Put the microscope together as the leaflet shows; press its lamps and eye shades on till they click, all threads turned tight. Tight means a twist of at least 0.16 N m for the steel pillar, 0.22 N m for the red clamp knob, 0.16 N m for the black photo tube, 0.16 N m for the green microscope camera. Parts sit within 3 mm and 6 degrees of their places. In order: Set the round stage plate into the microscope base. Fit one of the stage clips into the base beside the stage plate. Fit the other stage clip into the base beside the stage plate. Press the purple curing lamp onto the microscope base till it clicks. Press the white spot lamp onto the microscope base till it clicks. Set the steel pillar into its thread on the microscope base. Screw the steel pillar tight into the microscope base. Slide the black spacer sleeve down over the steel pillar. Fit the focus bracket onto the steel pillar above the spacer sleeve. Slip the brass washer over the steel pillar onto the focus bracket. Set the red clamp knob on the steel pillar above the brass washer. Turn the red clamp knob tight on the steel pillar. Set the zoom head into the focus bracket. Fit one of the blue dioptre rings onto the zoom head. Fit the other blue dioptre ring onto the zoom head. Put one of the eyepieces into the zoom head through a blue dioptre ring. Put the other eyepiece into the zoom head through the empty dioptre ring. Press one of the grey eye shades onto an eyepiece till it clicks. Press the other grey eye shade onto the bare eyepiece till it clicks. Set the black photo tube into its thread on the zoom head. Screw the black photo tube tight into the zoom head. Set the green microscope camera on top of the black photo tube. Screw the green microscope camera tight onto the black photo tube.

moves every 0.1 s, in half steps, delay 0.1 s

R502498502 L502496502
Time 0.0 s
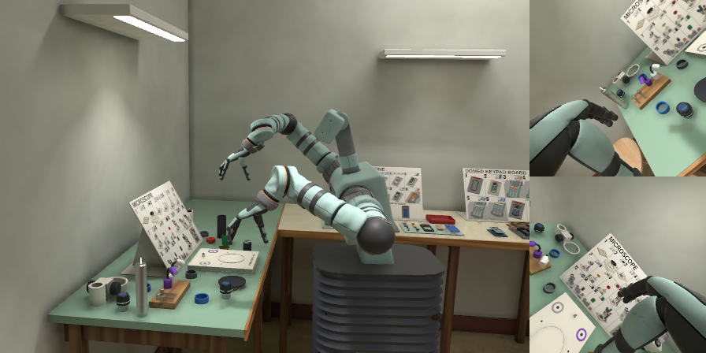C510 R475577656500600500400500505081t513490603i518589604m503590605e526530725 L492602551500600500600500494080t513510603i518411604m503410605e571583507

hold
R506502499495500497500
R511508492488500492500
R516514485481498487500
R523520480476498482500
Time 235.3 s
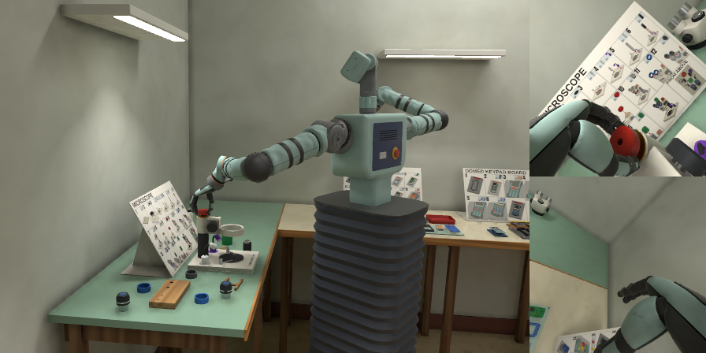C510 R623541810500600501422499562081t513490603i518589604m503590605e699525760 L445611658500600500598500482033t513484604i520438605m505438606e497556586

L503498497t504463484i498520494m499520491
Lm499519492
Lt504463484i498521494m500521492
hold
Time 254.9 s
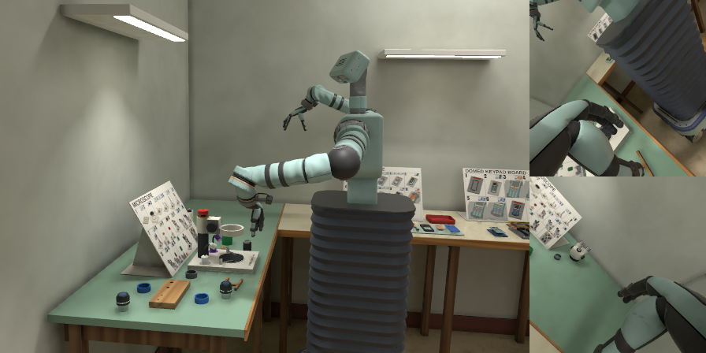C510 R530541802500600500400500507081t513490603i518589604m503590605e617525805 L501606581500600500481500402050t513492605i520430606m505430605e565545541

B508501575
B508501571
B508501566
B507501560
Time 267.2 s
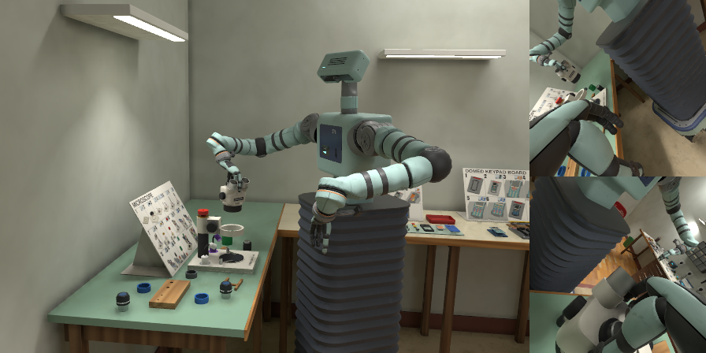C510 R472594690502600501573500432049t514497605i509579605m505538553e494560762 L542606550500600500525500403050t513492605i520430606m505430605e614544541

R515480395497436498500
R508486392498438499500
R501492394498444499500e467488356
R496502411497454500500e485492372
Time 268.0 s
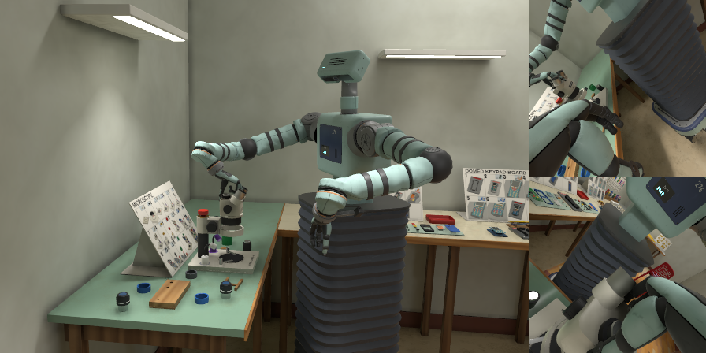C510 R472599656504600502600496492049t514497605i509579605m505538553e484558716 L542606550500600500525500403050t513492605i520430606m505430605e614544541

R501502506t499537499i507455492e504506498
R502494504e500498500
Re499496502
hold
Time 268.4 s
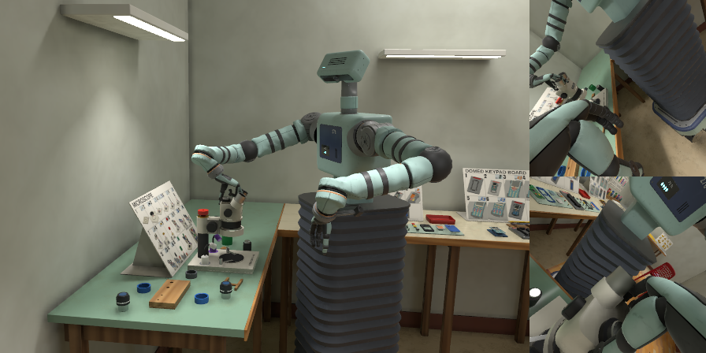C510 R472600656504600502600496491049t513497605i513579606m505538553e484559716 L542606550500600500525500403050t513492605i520430606m505430605e614544541

R503492502
R504494505
R505494506500498500500
R506494505500496500500
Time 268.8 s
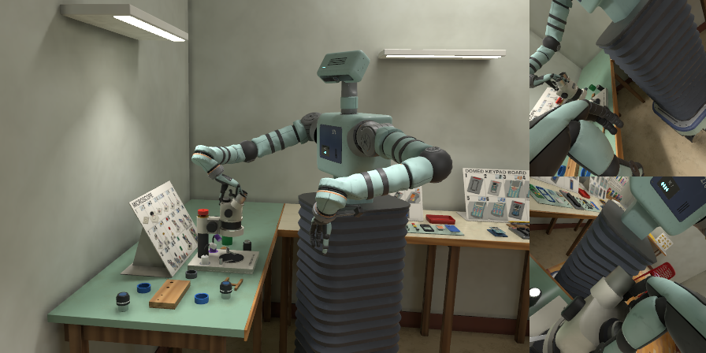C510 R473601656504600502600496492049t512497605i513579606m505538553e485559717 L542606550500600500525500403050t513492605i520430606m505430605e614544541

R505496504
R505500504
R503500502
R503500502t502536500
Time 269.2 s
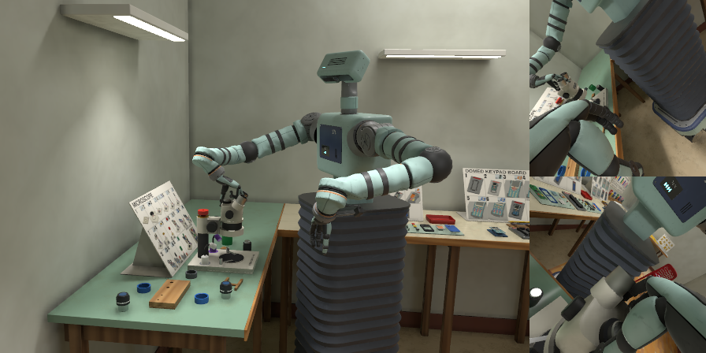C510 R473602657504600502600496493049t512497605i513579606m505538553e485560716 L542606550500600500525500403050t513492605i520430606m505430605e614544541

R503498502
hold
hold
Rt503536500
hold
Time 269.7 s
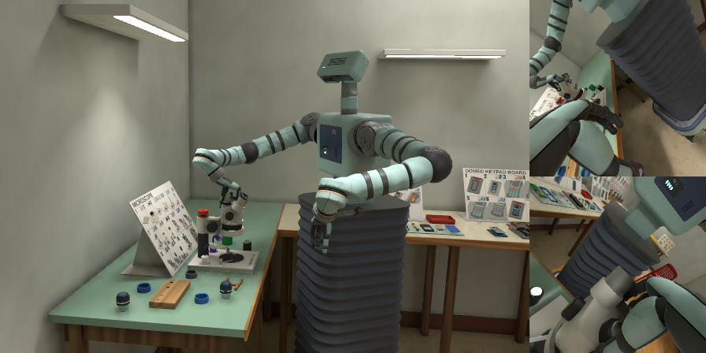C510 R473603657504600502600496493049t512497605i513579606m505538553e485561716 L542606550500600500525500403050t513492605i520430606m505430605e614544541

hold
R502490504
R504490505t503537500
R504490505
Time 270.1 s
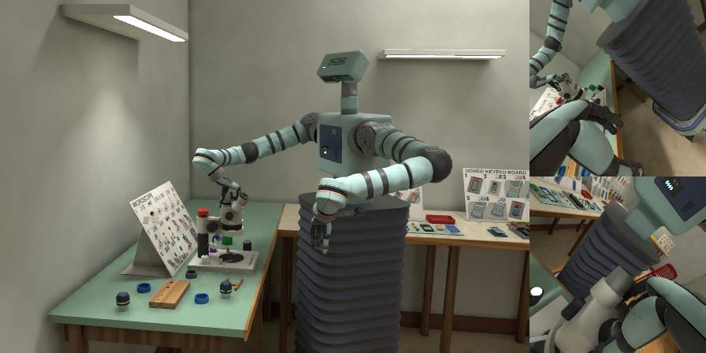C510 R473603657504600502600496493049t513496605i513579606m505538553e485561717 L542606550500600500525500403050t513492605i520430606m505430605e614544541

hold
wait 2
R503496502t503536500
R503500502498500499500
R500502503
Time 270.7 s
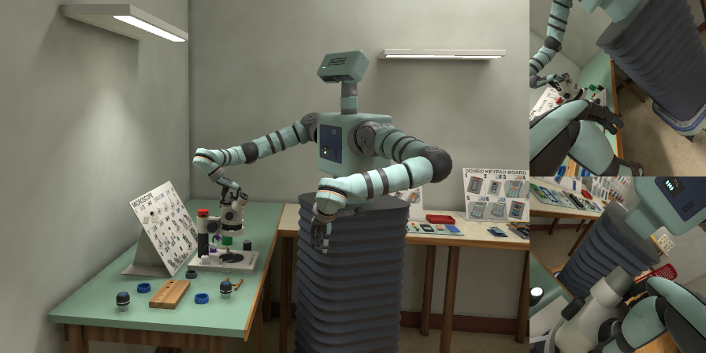C510 R473604657504600502600496493050t514496605i513579606m505538553e485562717 L542606550500600500525500403050t513492605i520430606m505430605e614544541

R500502503500502500500
R503500502
R503500502
R500502503
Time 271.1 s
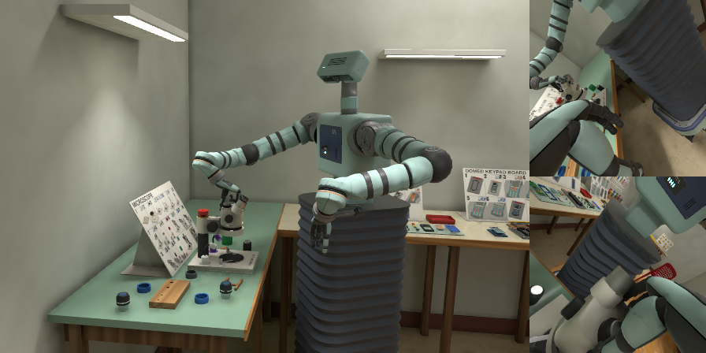C510 R473607657504600502600496492050t514496605i513579606m505538553e486563716 L542606550500600500525500403050t513492605i520430606m505430605e614544541

R500502503498502499500
R503502502
R503502502
R502502501
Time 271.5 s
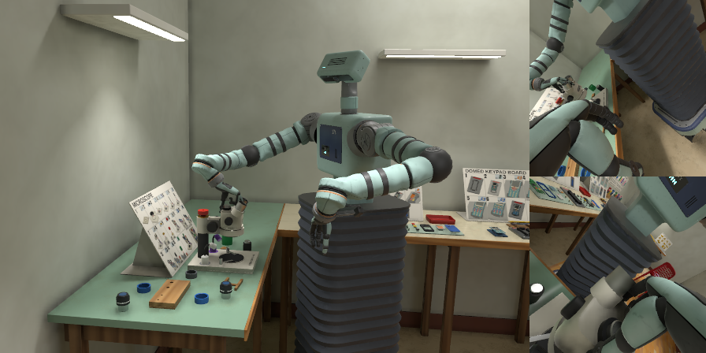C510 R473609657505600501599495491050t515496605i513579606m505538553e487564716 L542606550500600500525500403050t513492605i520430606m505430605e614544541

R502502501
R503490502
hold
hold
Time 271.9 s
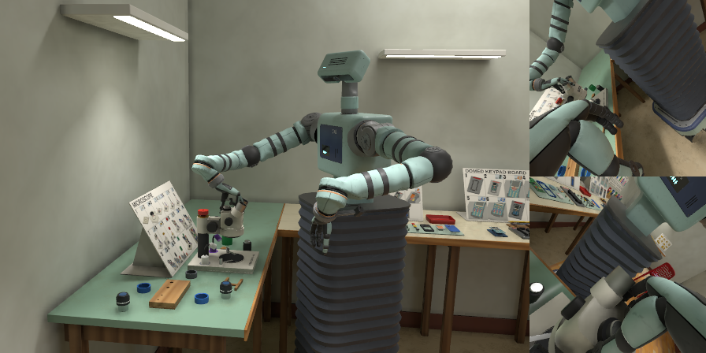C510 R473609657505600501599495491050t515496605i513579606m505538553e487564716 L542606550500600500525500403050t513492605i520430606m505430605e614544541

hold
hold
hold
R502496501
R502504501t502527501i502465496
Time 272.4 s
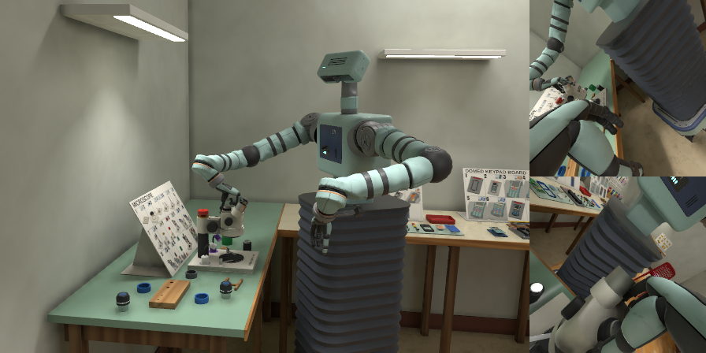C510 R473609657505600501599495491050t515496605i513579606m505538553e487564716 L542606550500600500525500403050t513492605i520430606m505430605e614544541

Rt500509502i500488501
Rt500499500i500501500
hold
Rt500501500i500502500
Rt500501500i500501500
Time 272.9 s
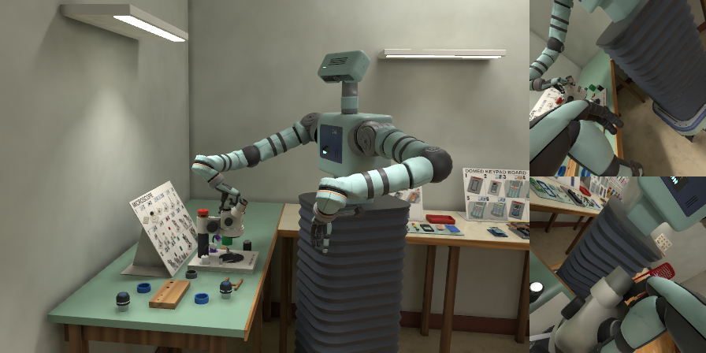C510 R473609657505600500599495491055t515492604i512583605m505537553e487564715 L542606550500600500525500403050t513492605i520430606m505430605e614544541

Rt500499499i501505499m500500502
Rt499497499i501506498m500500504
Rt498497499i501507498m500499505
Rt498498500m500500509
Rt499500501i501504499m500500509
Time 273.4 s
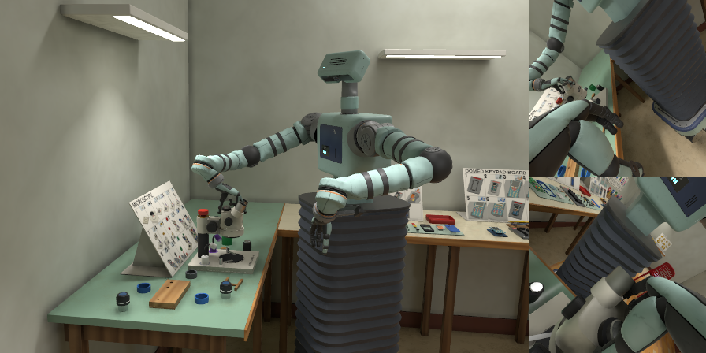C510 R473609657506600500599495491060t514489603i513589603m505536557e487564715 L542606550500600500525500403050t513492605i520430606m505430605e614544541

Rm500501508
Ri501501499m500502507
Ri501499500m500503506
Rt499501500i501498500
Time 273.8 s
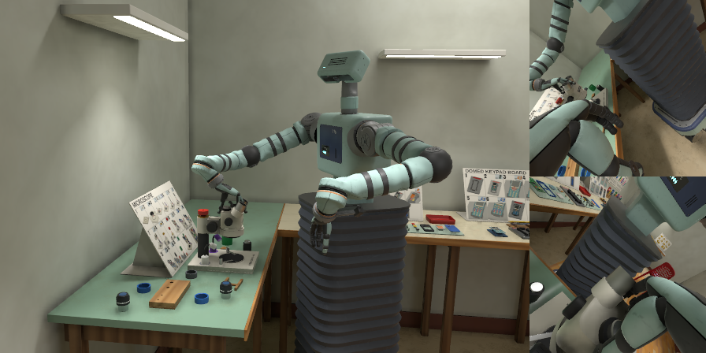C510 R473609657506600500599495491060t513490603i512589603m505536564e487564715 L542606550500600500525500403050t513492605i520430606m505430605e614544541

Ri501497501m500502504
Ri501496501
Ri502495502m501502502
Ri502495502m501502501
Ri502495502m500502500
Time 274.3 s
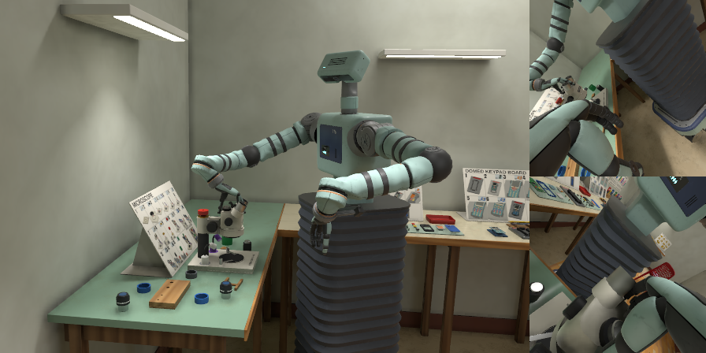C510 R473609657506600500599495491057t512490603i512584605m505537565e487564715 L542606550500600500525500403050t513492605i520430606m505430605e614544541

Ri502494501m500502500
Ri502494501m500501500
Ri502495501m500501500
R503502502i502495501
Ri502494501m500501500
Ri502494501
Ri502493502m501501500
hold
Ri502493502
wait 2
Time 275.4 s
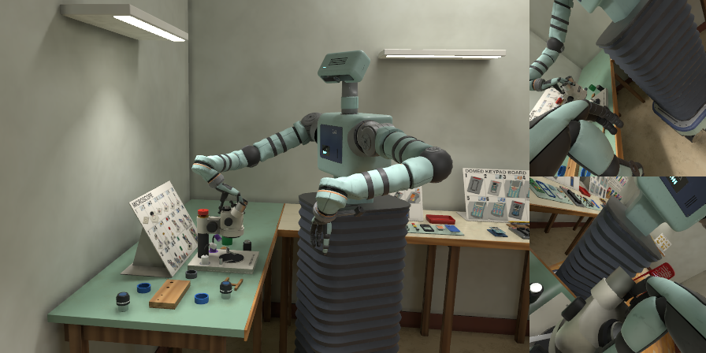C510 R473609657506600501599494491056t512490603i513580606m505537562e487564715 L543606550500600500525500403050t513492605i520430606m505430605e614544541

Rm500501501
hold
Ri503494501
hold
hold
Ri502495501m500500501
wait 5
Rm501501501
Ri502495501
hold
hold
hold
Ri502496501
hold
hold
R500500503
R500490503
R500478503m500502501
R503466502
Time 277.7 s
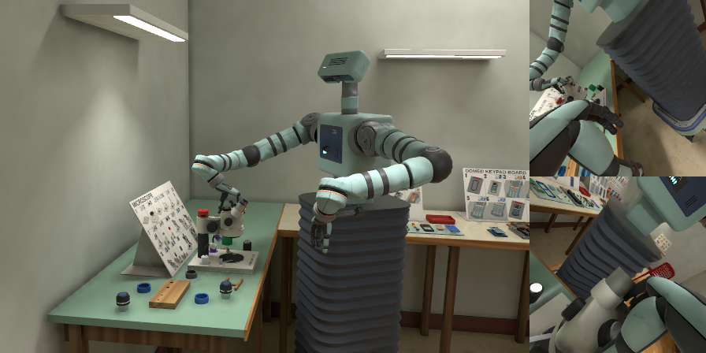C510 R473608657505600501599495491056t512490603i513580606m505536563e486563716 L542606550500600500525500403050t513492605i520430606m505430605e614544541

R503460502
R502464504i501499500
R505472506i500502499m500499499
R512480514500504500500i498509498
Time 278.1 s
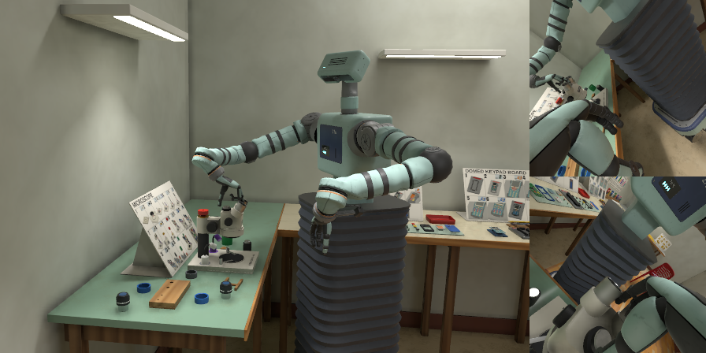C510 R473601657505600501599495491055t512490603i515576607m505538564e484559718 L543606550500600500525500403050t513492605i520430606m505430605e614544541

R520484526500508500500i498511498
R533486546500514500500i498510497
R545488563500522500500i499505498
R548492578500528500500i500502499
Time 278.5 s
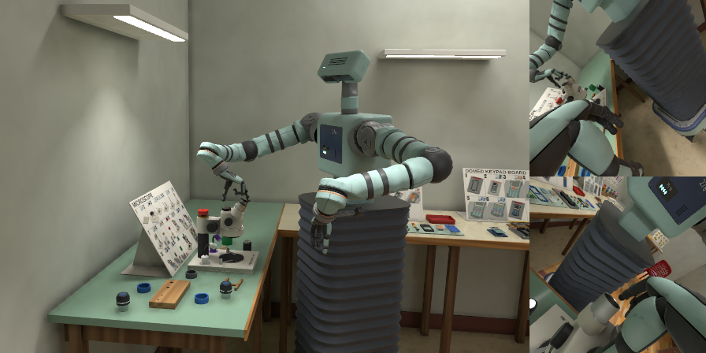C510 R480597666503600500598497480060t512490603i512588604m505537562e485561733 L542606550500600500525500403050t513492605i520430606m505430605e614544541

R547494590502532501500e533522611
R541496595503534500500i500499501e543518614
R534498597501538498500
R526502601501540498500
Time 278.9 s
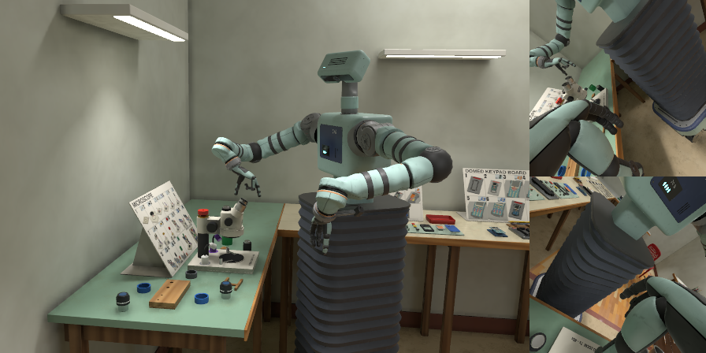C510 R488597683502600500591498458060t512490603i513589604m505537562e495565758 L543606550500600500525500403050t513492605i520430606m505430605e614544541

R518502605500540500500
R508504605502540501500
R502506602502538501500e581480588
R493508601500536500500
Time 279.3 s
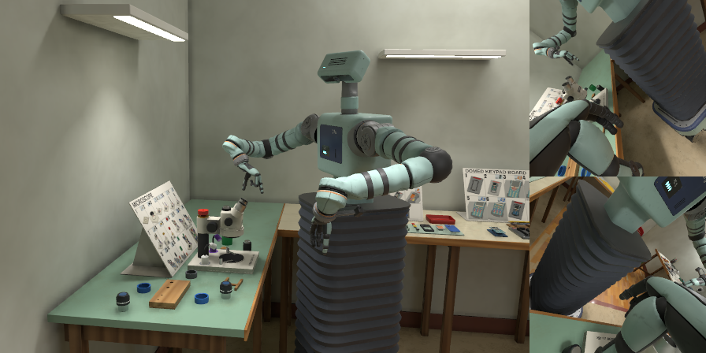C510 R491598705501600500574499432060t512490603i512588604m505537562e512561782 L542606550500600500525500403050t513492605i520430606m505430605e614544541

R485510597500534500500
R480514588502530501500
R478516577502526501500
R479518560502518501500
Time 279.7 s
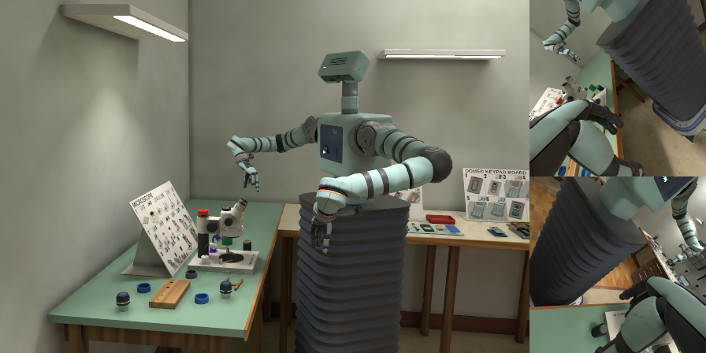C510 R487601726500600499555499416059t512490603i512588604m505537562e526556793 L542606550500600500525500403050t513492605i520430606m505430605e614545541

R481518544502512501500
R488516526503508500500
R495514514503506500500
R498508506
